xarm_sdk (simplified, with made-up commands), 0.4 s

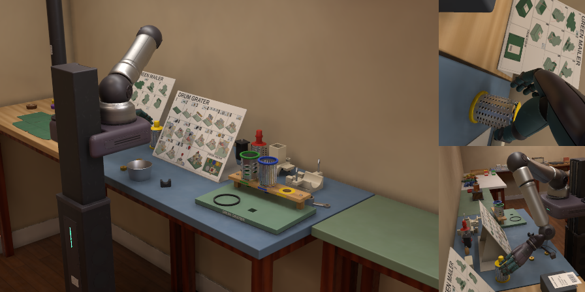R 450 336 959, 62 -45 -64, 58 81 0, 82, tips 15 -1 125, 21 95 125, 4 95 125, -13 95 122, -27 92 108. Base. Camera -1103 -1706 1759, 66 68 -32, 72 -70 0
arm.set_servo_cartesian([450.0, 335.5, 958.8, -179.8, 50.2, 144.3])
arm.set_gripper_position(723)
arm.move_thumb(15.0, -1.5, 124.6)
arm.move_index(21.0, 95.2, 125.5)
arm.move_middle(4.3, 95.1, 125.3)
arm.move_ring(-12.6, 95.5, 121.8)
arm.move_little(-27.0, 92.5, 107.9)
base.move(0.0, 0.0, 0.0)

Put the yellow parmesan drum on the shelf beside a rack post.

arm.set_servo_cartesian([453.3, 333.0, 952.8, -180.1, 50.3, 144.4])
arm.move_thumb(15.1, -1.9, 124.6)
arm.move_index(20.9, 96.1, 125.5)
arm.move_middle(3.9, 96.0, 125.3)
arm.move_ring(-12.6, 95.6, 121.8)
arm.move_little(-27.7, 95.2, 106.8)
